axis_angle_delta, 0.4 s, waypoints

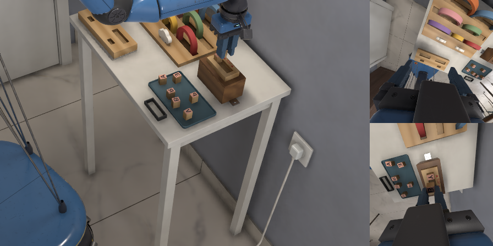R 534 -430 139, 0 0 -100, 96 -29 0, 19. L 530 -41 255, 0 0 -100, 0 -100 0, 94. Base. Camera -508 -1109 1243, 53 39 -75, 68 -73 9

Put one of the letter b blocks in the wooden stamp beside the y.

right position: 0.3 -0.2 -0.5; rotation: -0.01 -0.02 1.00 2.4; gripper: 0.0
left position: 0.0 0.0 0.0
base: 0.0 0.0 0.0
